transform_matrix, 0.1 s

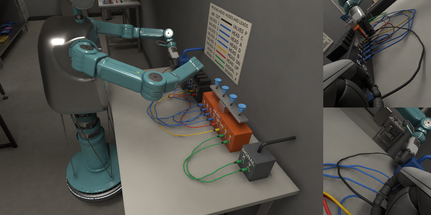R 546 -164 56, 0 6 -100, 11 99 6, 0, tips 17 38 105, 20 52 107, 6 45 63. L 599 112 37, -4 -11 -99, -13 99 -11, 0, tips 17 -38 106, 20 -54 109, 6 -44 67. Base. Camera 102 -1140 716, 25 76 -60, 95 -31 0
right matrix: -0.994 0.109 0.005 0.546 0.109 0.992 0.056 -0.164 0.002 0.056 -0.998 0.056; gripper: 0.000; thumb: 0.017 0.038 0.105; index: 0.020 0.052 0.107; middle: 0.006 0.045 0.063
left matrix: -0.991 -0.127 -0.039 0.599 -0.122 0.986 -0.114 0.112 0.053 -0.108 -0.993 0.037; gripper: 0.000; thumb: 0.017 -0.038 0.106; index: 0.020 -0.054 0.109; middle: 0.006 -0.044 0.067
base: 0.000 0.000 0.000

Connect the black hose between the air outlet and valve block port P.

right matrix: -0.994 0.109 0.005 0.546 0.109 0.992 0.056 -0.160 0.001 0.056 -0.998 0.056; thumb: 0.019 0.049 0.099; index: 0.021 0.041 0.100
left matrix: -0.991 -0.127 -0.042 0.588 -0.121 0.986 -0.114 0.113 0.056 -0.108 -0.993 0.037; thumb: 0.018 -0.036 0.106; index: 0.019 -0.057 0.108; middle: 0.006 -0.043 0.074
